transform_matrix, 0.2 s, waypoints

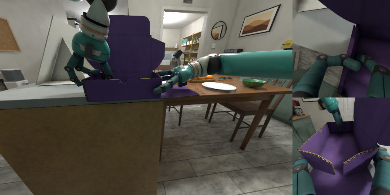R 532 -93 161, 4 96 -27, 100 -4 0, 126, tips 0 -85 139, 12 83 142, -12 84 141. L 541 119 174, 31 39 -87, 12 -92 -37, 30, tips 0 47 143, 12 21 96, -12 -21 146. Base. Camera 192 -17 250, 91 -16 -38, -17 -98 0
right matrix: 0.009 0.999 0.042 0.532 0.275 -0.043 0.961 -0.093 0.961 0.003 -0.275 0.161; gripper: 0.126; thumb: 0.000 -0.085 0.139; index: 0.012 0.083 0.142; middle: -0.012 0.084 0.141
left matrix: 0.944 0.123 0.306 0.541 -0.005 -0.923 0.386 0.119 0.330 -0.366 -0.870 0.174; gripper: 0.030; thumb: 0.000 0.047 0.143; index: 0.012 0.021 0.096; middle: -0.012 -0.021 0.146
base: 0.000 0.000 0.000

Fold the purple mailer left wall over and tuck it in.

right matrix: 0.012 0.999 0.045 0.544 0.277 -0.047 0.960 -0.087 0.961 0.001 -0.277 0.160; thumb: 0.000 -0.084 0.139; index: 0.012 0.084 0.141
left matrix: 0.948 0.120 0.294 0.549 -0.009 -0.915 0.402 0.129 0.317 -0.384 -0.867 0.163; index: 0.012 0.022 0.103
